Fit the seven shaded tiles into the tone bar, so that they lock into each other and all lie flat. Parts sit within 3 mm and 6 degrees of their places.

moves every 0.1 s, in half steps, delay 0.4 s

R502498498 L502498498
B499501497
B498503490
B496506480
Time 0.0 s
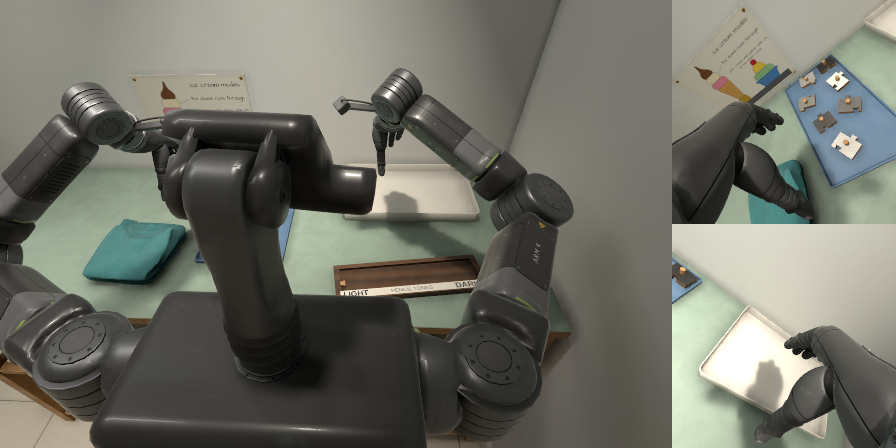C543 R523616432500600500504500600096t515488623i521606624m504606625r487607622l472604602e579600363 L412607402500600500495500400096t515512623i521394624m504394625r487393622l472396602e356599338

B494510469
B491513460
B490516450
B488518443
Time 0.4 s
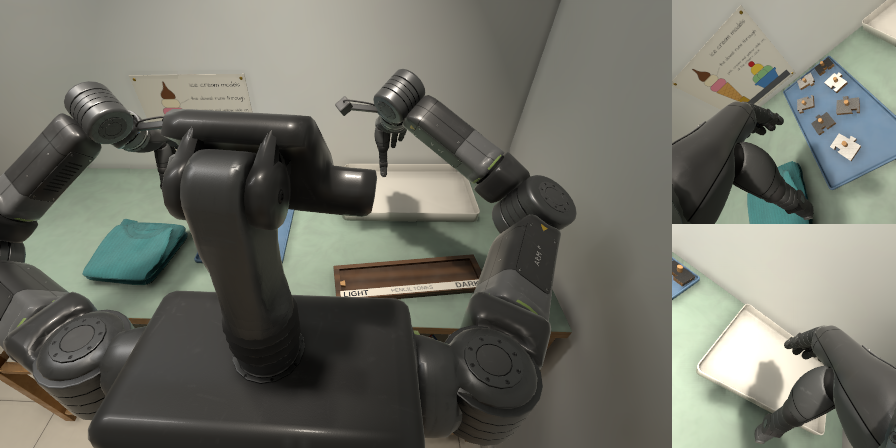C543 R525616431500600500506500600096t515488623i521606624m504606625r487607622l472604602e579600362 L414607403500600500493500400096t515512623i521394624m504394625r487393622l472396602e356599339

B487521435
B486523430
B486524425
B485525421
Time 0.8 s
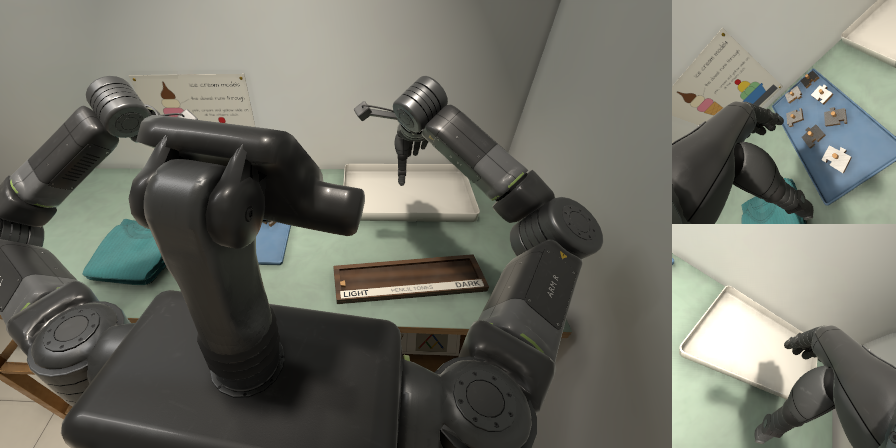C543 R537616421500600500519500598096t515488623i521606624m504606625r487607622l472604602e582600348 L423607407500600500481500402096t515512623i521394624m504394625r487393622l472396602e358599350

B484526419
B484527418
B484527418
B484526420
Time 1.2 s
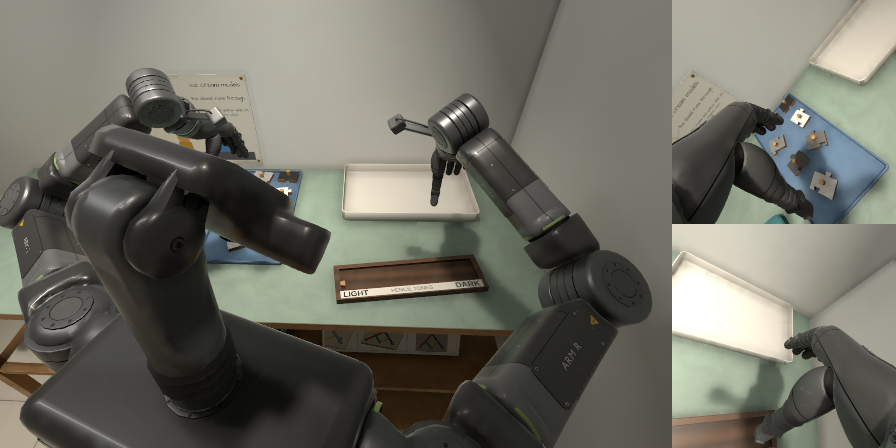C543 R554616402500600500539500592096t515488623i521606624m504606625r487607622l472604602e583600321 L440607412500600500460500408096t515512623i521394624m504394625r487393622l472396602e364599369

B485525422
B486523428
B487522432
B488519440
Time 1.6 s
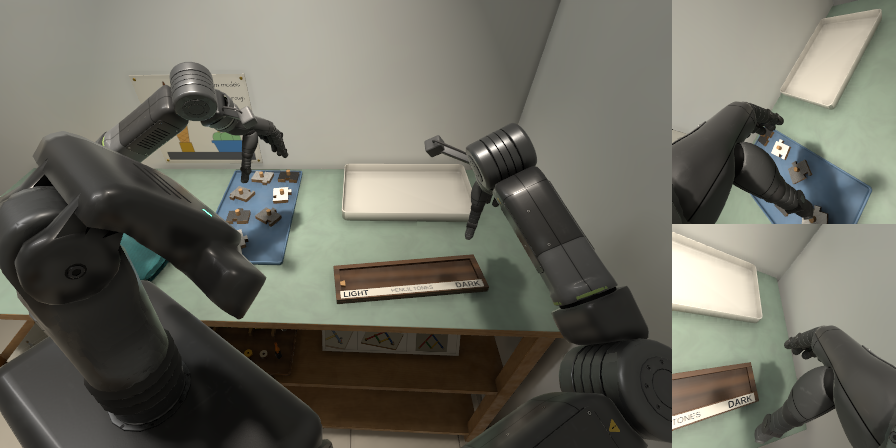C543 R568616375500600500560500580096t515488623i521606624m504606625r487607622l472604602e577600290 L460607413500600500440500420096t515512623i521394624m504394625r487393622l472396602e376599389

B489517446
B491514455
B493511465
B495508475
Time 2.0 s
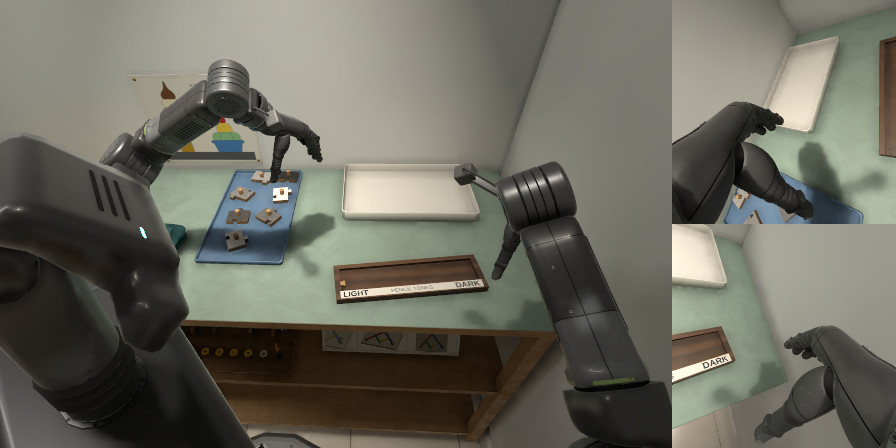C543 R575616351500600500576500565096t515488623i521606624m504606625r487607622l472604602e565600265 L477607410500600500424500435096t515512623i521394624m504394625r487393622l472396602e390599405

B497505485
hold
hold
hold
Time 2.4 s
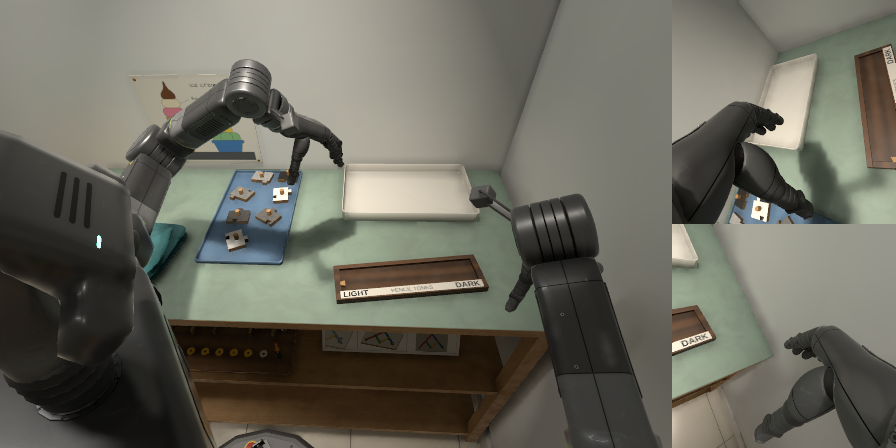C543 R576616335500600500583500556096t515488623i521606624m504606625r487607622l472604602e555600250 L487607406500600500417500445096t515512623i521394624m504394625r487393622l472396602e401599413

hold
hold
E504499
E522495
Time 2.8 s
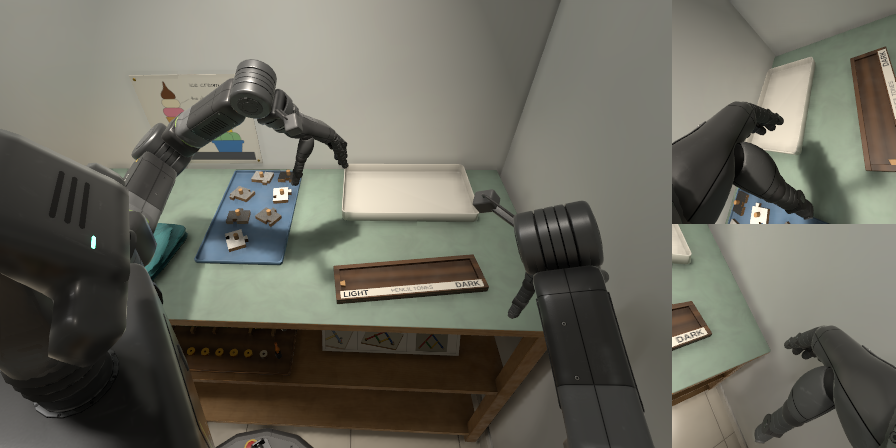C543 R577616333500600500584500554096t515488623i521606624m504606625r487607622l472604602e553600247 L488607406500600500416500446096t515512623i521394624m504394625r487393622l472396602e404599414

E552489
E587481
E616475
E631471
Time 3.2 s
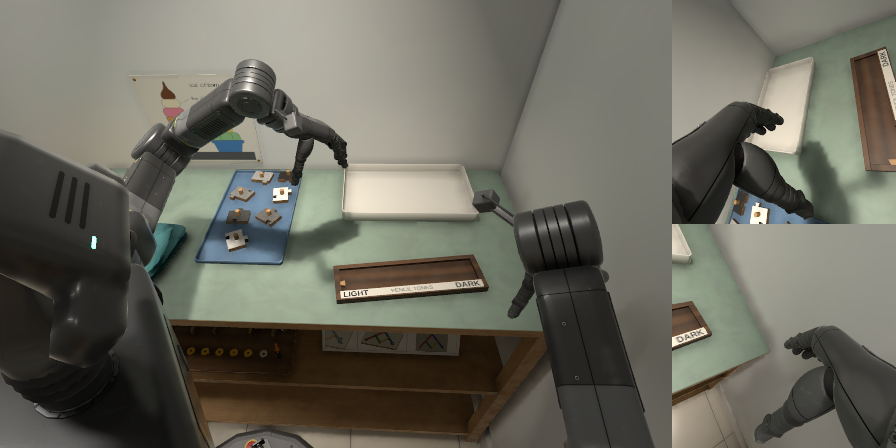C543 R576616333500600500584500554096t515488623i521606624m504606625r487607622l472604602e553600247 L488607405500600500416500446096t515512623i521394624m504394625r487393622l472396602e403599414

E632471
E617475
E587481
E552489
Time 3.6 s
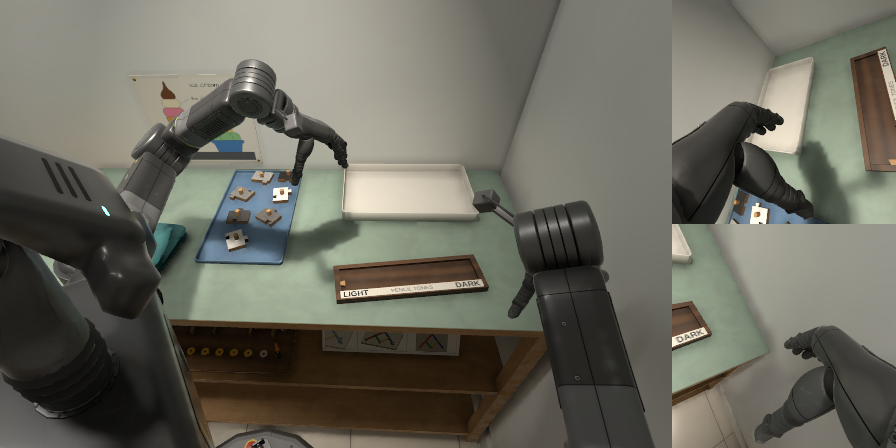C543 R577616333500600500584500554096t515488623i521606624m504606625r487607622l472604602e553600247 L488607405500600500416500446096t515512623i521394624m504394625r487393622l472396602e403599414

hold
hold
hold
hold
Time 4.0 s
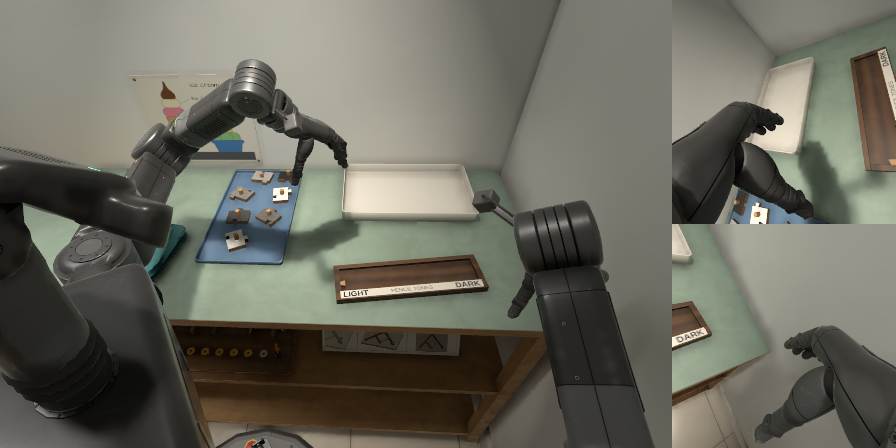C543 R577616333500600500584500554096t515488623i521606624m504606625r487607622l472604602e553600247 L488607406500600500416500446096t515512623i521394624m504394625r487393622l472396602e403599414

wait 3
Li499500500m500510500r500504501
Li497500500m500534493r500524499l501512505
Li495500500m501554471r501557481l504543504
Li495500500m502548457r502559455l507562480
Lm502525463r503536450l505548456
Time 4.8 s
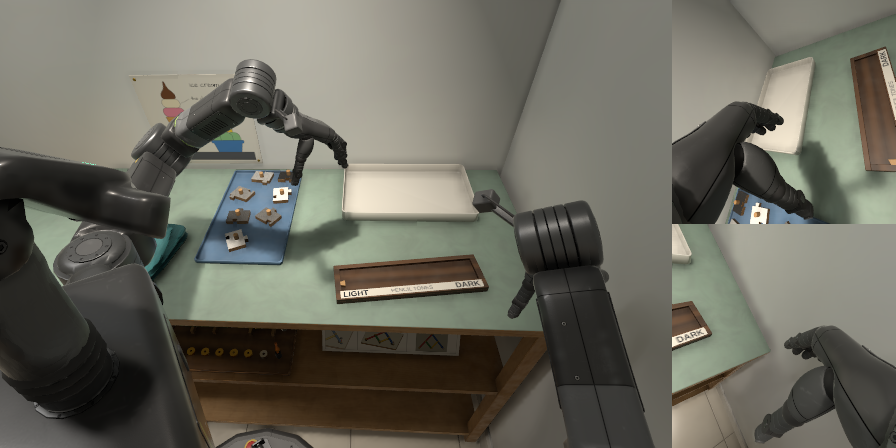C543 R577616333500600500584500554096t515488623i521606624m504606625r487607622l472604602e553600247 L488607405500600500416500446096t515512623i521394624m504394625r487393622l472396602e403599414

Lr501510468l502520458
Lm500502493l500501477
Lm500501495r500500498l500499493
Lm500500496r500499497l500499497
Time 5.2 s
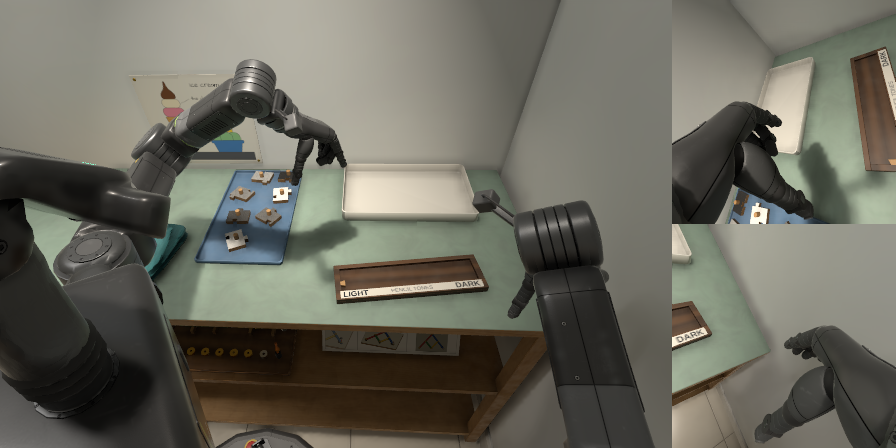C543 R577616333500600500584500554096t515488623i521606624m504606625r487607622l472604602e553600247 L488607405500600500416500446075t515512623i516395624m505449597r489451601l476441604e403599414

Ll501500498
Lr500500498
Lr500500499
hold
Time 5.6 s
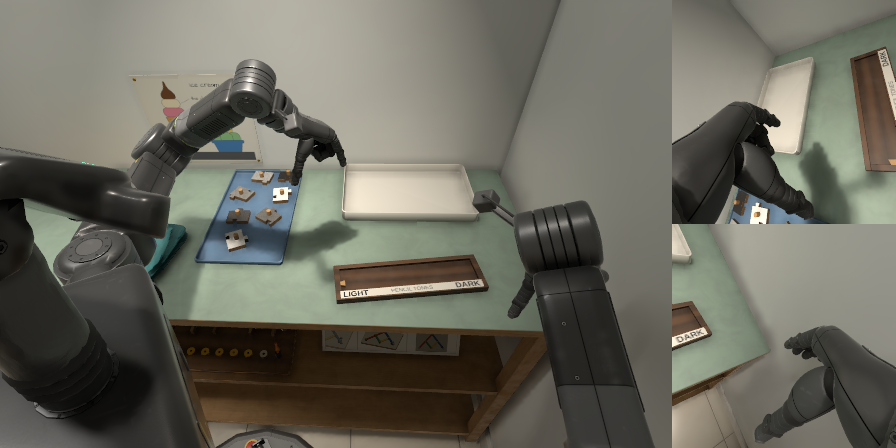C543 R577616333500600500584500554096t515488623i521606624m504606625r487607622l472604602e553600247 L488607406500600500416500446072t515512623i515395624m506457577r490460569l478461561e403599414

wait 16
R499498496 Li500502501
R500498490 L497498503500502500500t500494502i500512502
R501496481 L491498513500506500500t500489501i500517501
R502494467 L474504535500516500500t500489501i500513500
R502492452 L457514560500528500500t500489500i500510500
R503490439 L441536587500540500500t500489500i500511500
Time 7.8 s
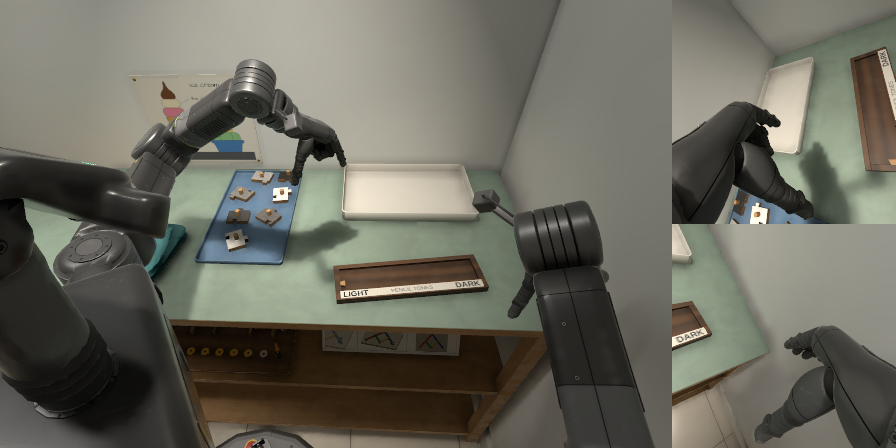C543 R577616333500600500584500554096t515488623i521606624m504606625r487607622l472604602e553600247 L488607406500600500416500446071t515512623i515396624m506456575r490460567l479461559e403599414

R504488433 L431556604502546500500t500488500i500513500
R505490429 L425584614502550500500t500489500i500512500
R507492428 L426604615501552498500t500490500i500505500
R508492432 L426622617502552500500t500490500i500504500
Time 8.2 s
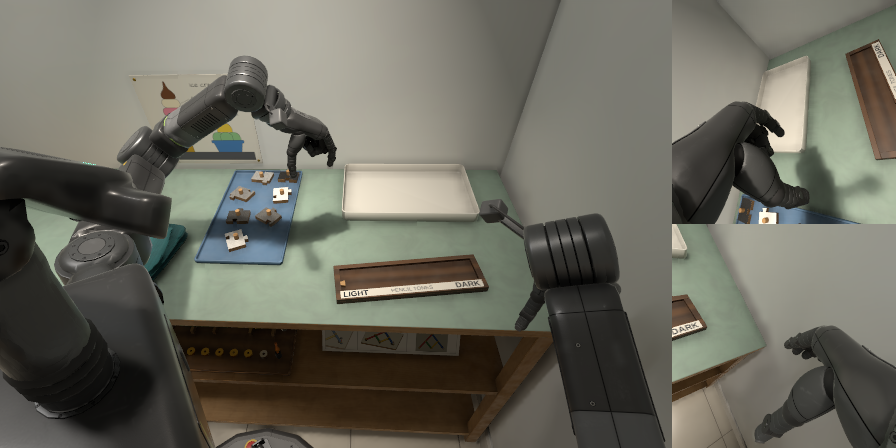C543 R577616326500600500584500554096t515488623i521606624m504606625r487607622l472604602e553600242 L483609414499600499409499458048t515498625i515415625m506456575r490460567l479461559e396600413

R506492441 L428626615502550500500t499500500i500501500
R504494458 L433622603502546500500t500494499i501511498m500500499r500500498l500500499
R501494473 L442608591502542500500t500498500i500501500m500500499r500500499l500500501
R500496485 L455584569502534500500t500496500i500502500l500500501
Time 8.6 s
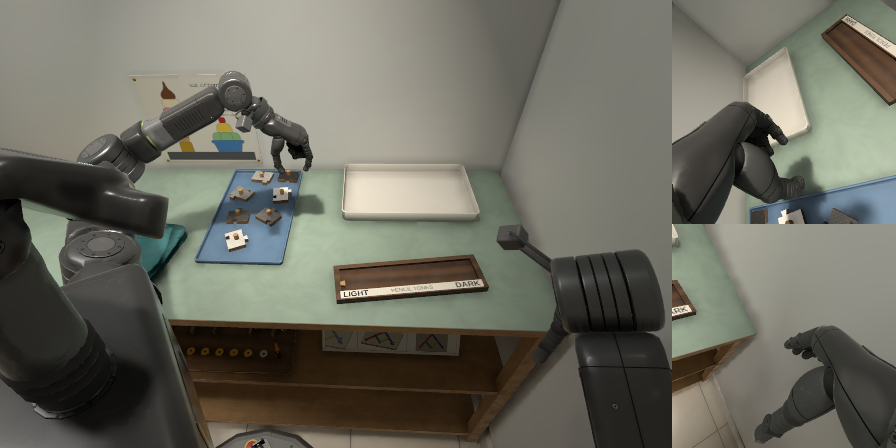C543 R578614313500600500584500554096t515488623i521606624m504606625r487607622l472604602e553601230 L468627436500600499400500490028t515484625i515427625m506456575r490460567l479461559e378601408

L468560547502524500500t501488498i501509498m500500498r500500498l500500499
L480532526502514500500t500498500i500501500m500500501r500500501l501500500e525508508
L490514511i499495501r500500501
L497500503502502501500l500500501
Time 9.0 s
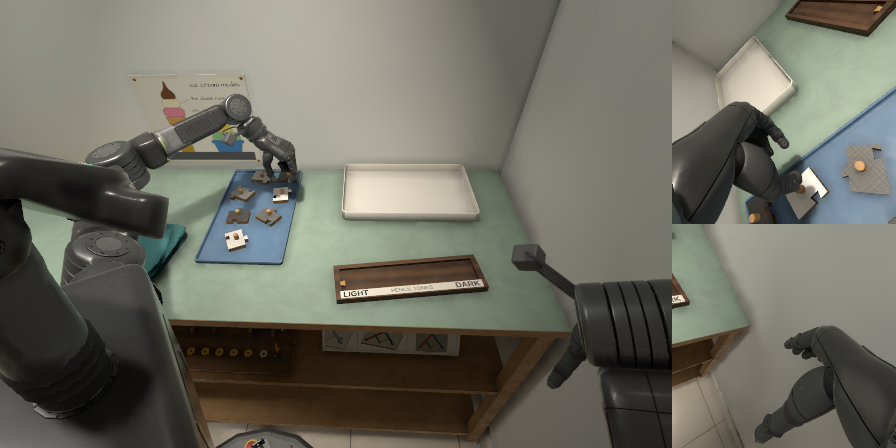C543 R579613306500600500584500554096t515488623i521606624m504606625r487607622l472604602e552601223 L456650456500600499402500520020t515479624i516432625m506456574r490460565l479461559e379604408

hold
hold
L500496498
hold
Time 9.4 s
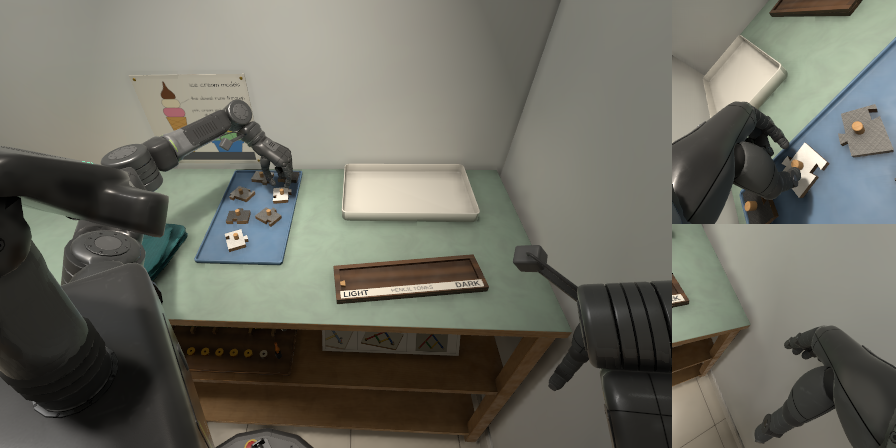C543 R579613306500600500584500554096t515488623i521606624m504606625r487607622l472604602e551600222 L453656462501600500404501528017t515476624i515431625m506457574r490460566l479461560e385607410

R499496496 L499494496
L499492496
R499496494
hold
hold
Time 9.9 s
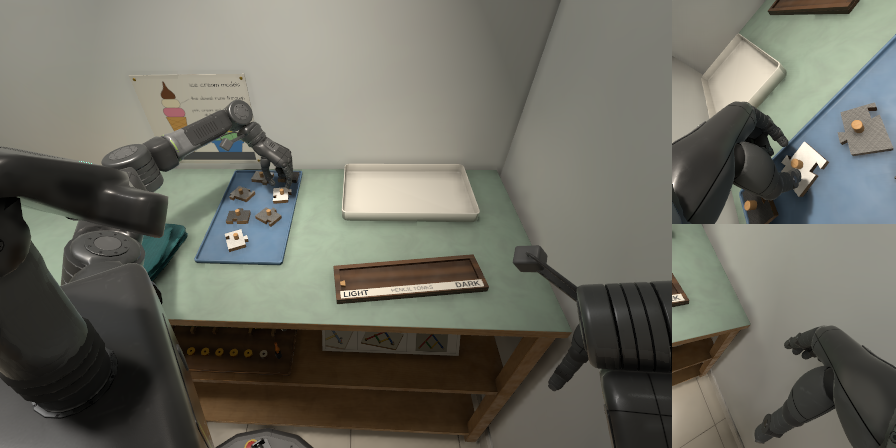C543 R579613306500600500584500554096t515488623i521606624m504606625r487607622l472604602e551601222 L453657462500600500404500528019t515477624i515429626m506456575r490460566l478461560e385608410

R500498498
Lt500497500i500503500
L498506500t500494500i500506500
L497516505i500506500
L497524505t500495500i500506500
L499526504t500496500i500506500
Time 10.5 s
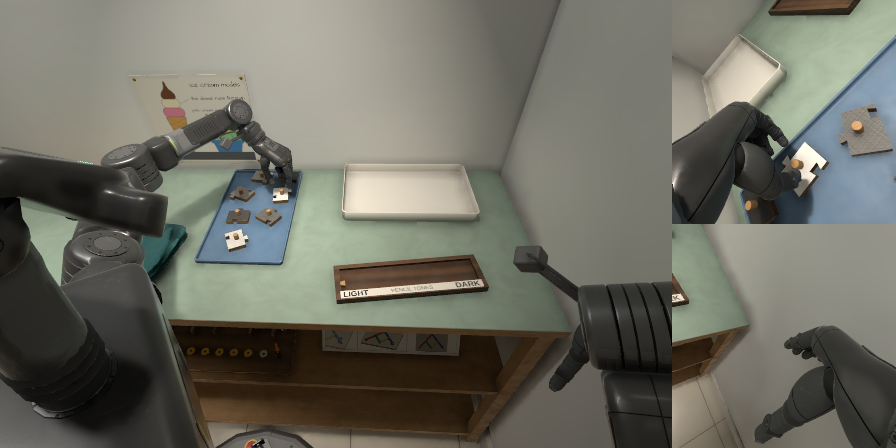C543 R579613305500600500584500554096t515488623i521606624m504606625r487607622l472604602e551600222 L452656462500600500404500528019t515477624i515429626m506456575r490460566l478461560e385607410

L498520500t500496500i501506500
L498512499t500495500i501507500
L500504498t500495500i501507500
L500500498t500498500
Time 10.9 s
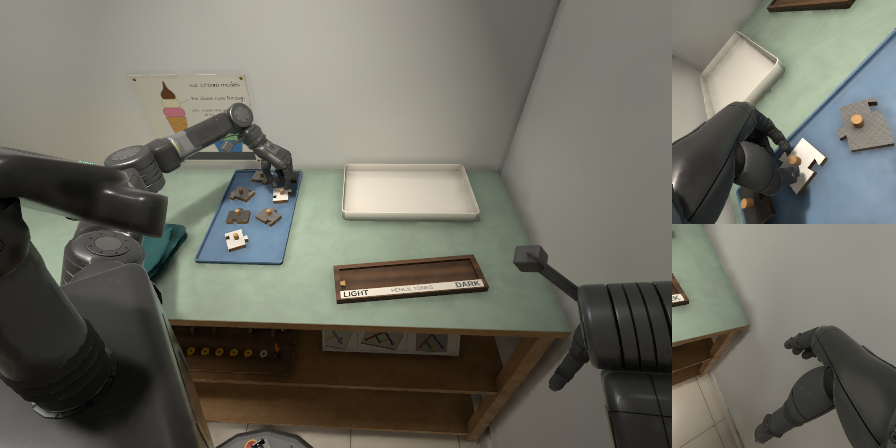C543 R579613305500600500584500554096t515488623i521606624m504606625r487607622l472604602e551600222 L452660463500600500404500528009t515470624i515436626m506456575r490460566l478461560e386608410

Lt500496499i500505498m500500499r500500499l501500499
Lt501493498i501507497m500500497r500500497l501500497
hold
Lt501490497i502509497m500500497r500500497l501500497
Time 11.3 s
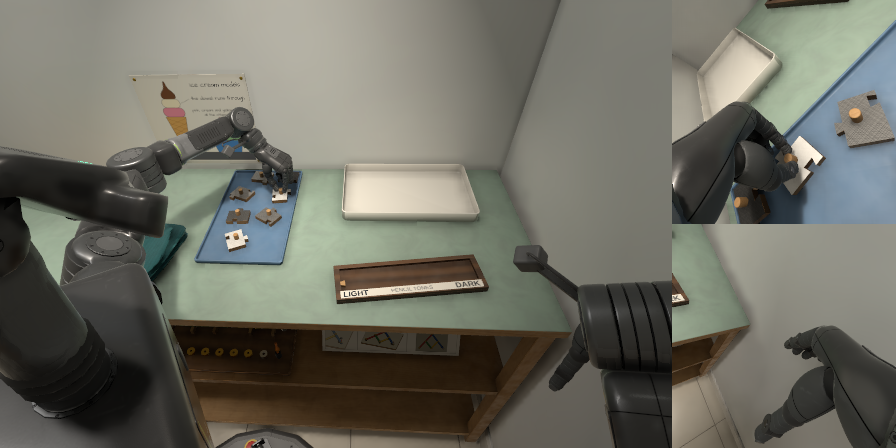C543 R579613305500600500584500554096t515488623i521606624m504606625r487607622l472604602e551600222 L452662463500600500404500528003t515467625i516442627m506456575r490460566l478461560e387609410

Lt500491498m500500497r500500497l500500497
Lm500500497
L500492498t501492498m500500497r500499497l500499498
L500488498
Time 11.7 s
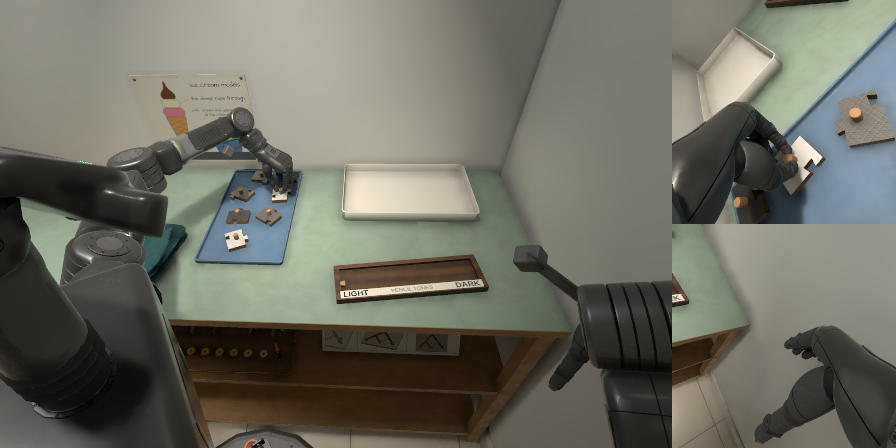C543 R579613305500600500584500554096t515488623i521606624m504606625r487607622l472604602e551600222 L452663463500600500404500528002t515466625i516443626m506456572r490460563l479461557e387609410

L500480498m500500497l500499499
L499476496
L499478496r500499499l500499499
hold
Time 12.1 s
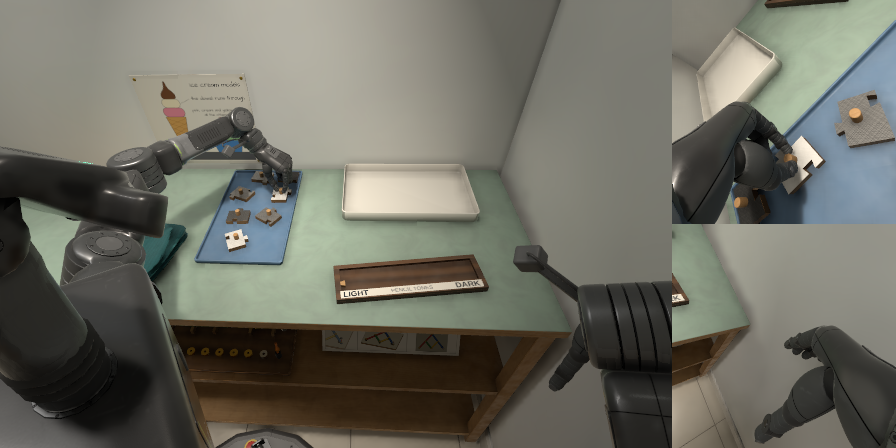C543 R579613305500600500584500554096t515488623i521606624m504606625r487607622l472604602e551600222 L452662463500600500404500528001t515466625i517443626m506456568r490460560l479460554e387609410

hold
hold
hold
L499486496
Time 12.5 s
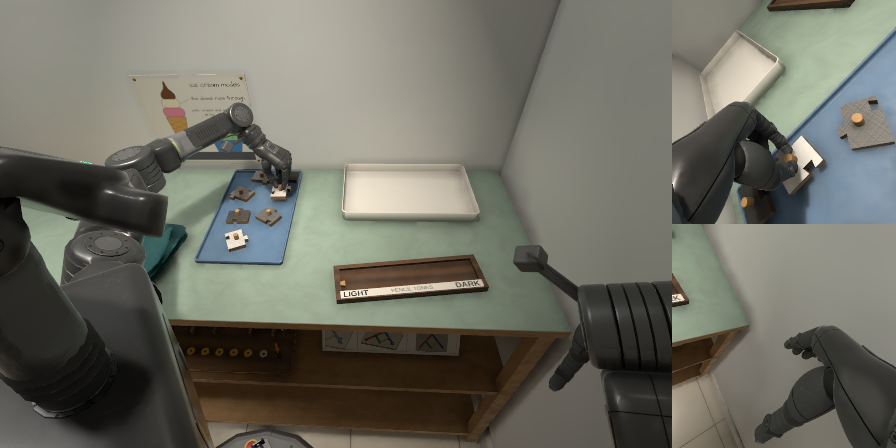C543 R579613305500600500584500554096t515488623i521606624m504606625r487607622l472604602e551600222 L452659463500600500404500528001t515466625i517443626m506456566r490459559l478459553e386609410

L502474493
L511460479
L525454459
L544456427502498500500t502491498i500509498
L560466401504496499500
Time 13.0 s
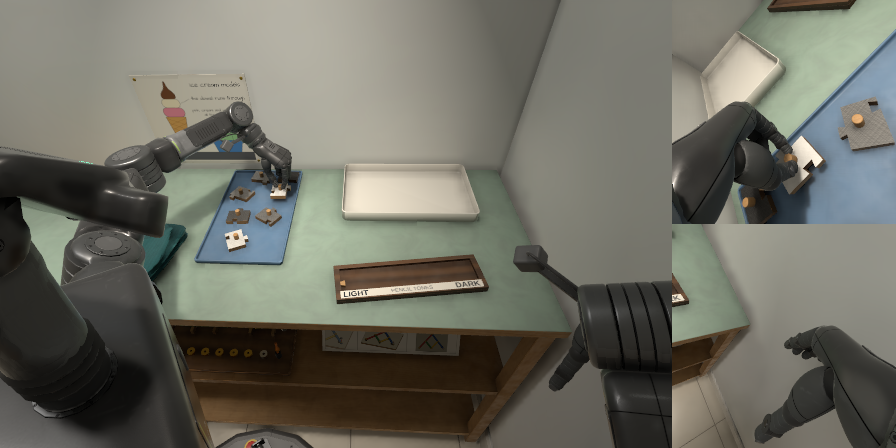C543 R579613305500600500584500554096t515488623i521606624m504606625r487607622l472604602e551600222 L452658463500600500404500528001t515466625i517443626m506456566r490458558l478459553e386608410

L571478379504496499500
L577484371502496500500
L580488369502496500500
L580492369502496500500
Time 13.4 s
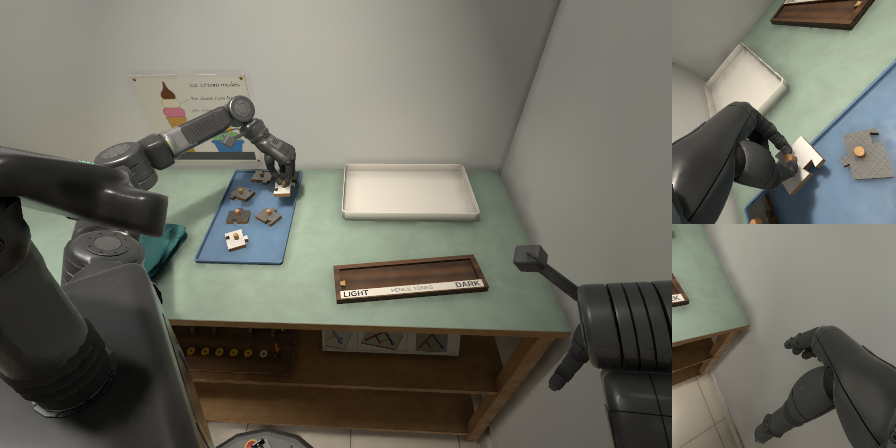C543 R579613305500600500584500554096t515488623i521606624m504606625r487607622l472604602e551600222 L458650454500600501404499527001t515466625i516443626m506456566r490458558l478459553e383606409

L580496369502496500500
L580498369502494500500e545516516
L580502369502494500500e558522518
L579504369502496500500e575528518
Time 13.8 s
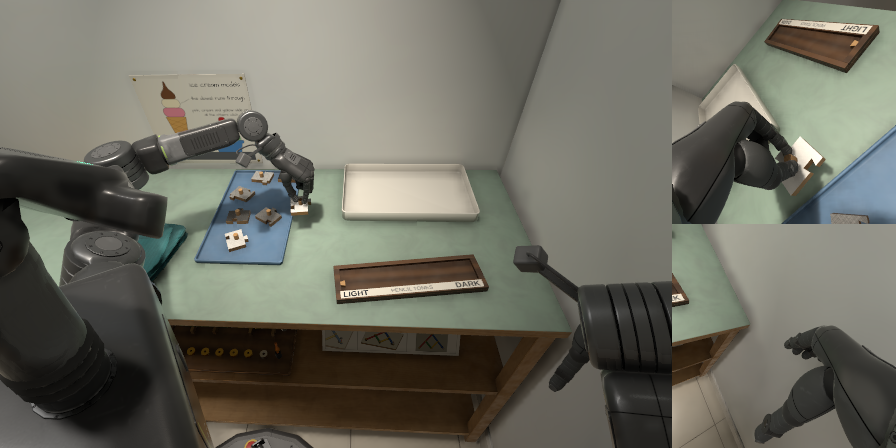C543 R579613305500600500584500554096t515488623i521606624m504606625r487607622l472604602e551600222 L473648430499600504403499525001t515466625i516443627m506456566r490458558l478459553e379604408

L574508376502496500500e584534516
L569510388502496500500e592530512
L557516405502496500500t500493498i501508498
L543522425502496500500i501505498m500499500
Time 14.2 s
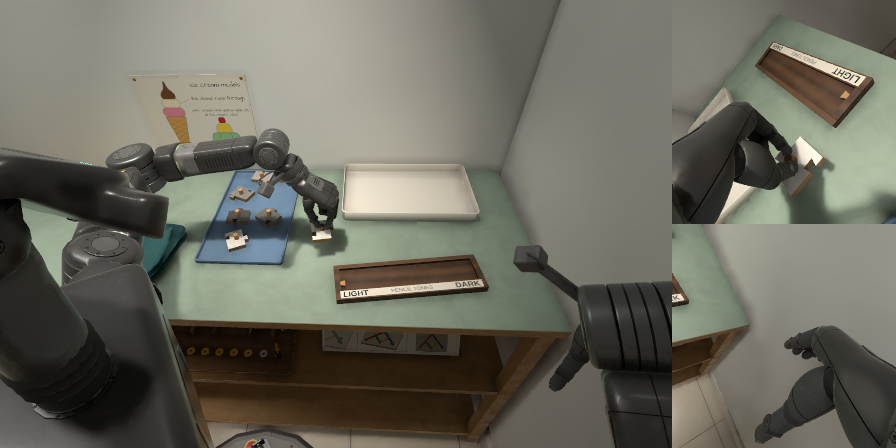C543 R579613305500600500584500554096t515488623i521606624m504606625r487607622l472604602e552600222 L489648405499600505402498521001t515466625i516443627m506456566r490458558l478459553e387607411

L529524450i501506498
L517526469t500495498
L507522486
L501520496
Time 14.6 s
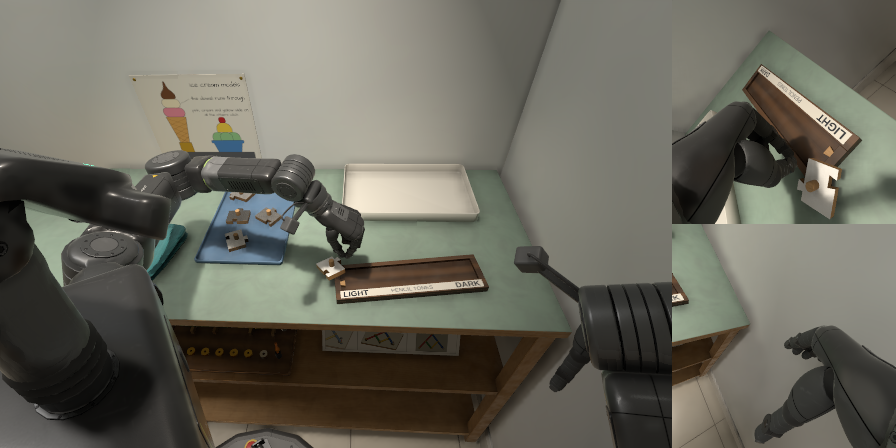C543 R579613305500600500584500554096t515488623i521606624m504606625r487607622l472604602e552601222 L502651384499600507402498519000t516460624i517449625m506456566r490458558l478459553e404614413

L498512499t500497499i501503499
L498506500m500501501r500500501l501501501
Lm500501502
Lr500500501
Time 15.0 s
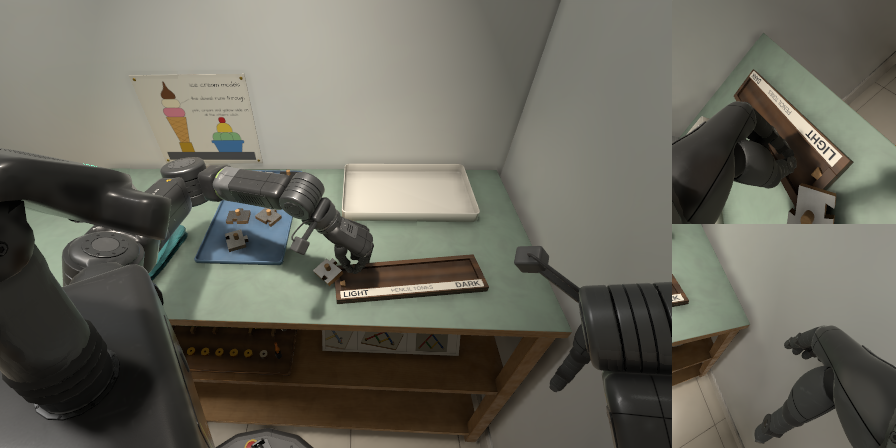C543 R579613305500600500584500554096t515488623i521606624m504606625r487607622l472604602e552601222 L505656379499600507402498518000t516460624i517449625m506455566r490458558l478459553e411617413

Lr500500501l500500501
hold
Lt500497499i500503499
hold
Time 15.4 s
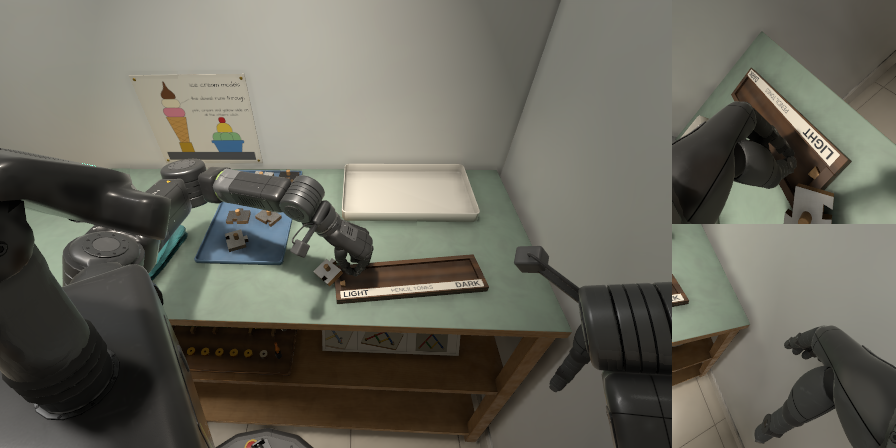C543 R579613305500600500584500554096t515488623i521606624m504606625r487607622l472604602e552601222 L505658379499600507402498518000t516461624i517449625m506456567r490459559l479460554e411618413

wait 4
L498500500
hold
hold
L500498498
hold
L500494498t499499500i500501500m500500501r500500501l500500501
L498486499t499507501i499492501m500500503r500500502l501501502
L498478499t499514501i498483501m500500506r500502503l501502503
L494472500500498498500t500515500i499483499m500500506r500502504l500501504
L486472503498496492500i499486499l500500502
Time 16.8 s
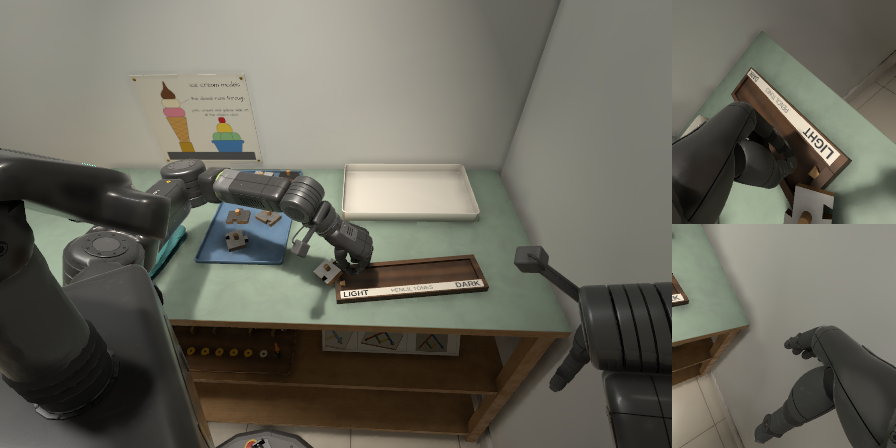C543 R579613305500600500584500554096t515488623i521606624m504606625r487607622l472604602e552601222 L505658379499600507402498518000t516461624i517449625m506456567r490459560l478460554e411618412

L473478507497494486500i499493499m500500501l500500502
L460486514495490481500t500502500i500498500r500499501
L451492517494486475500
L447496517493484473500
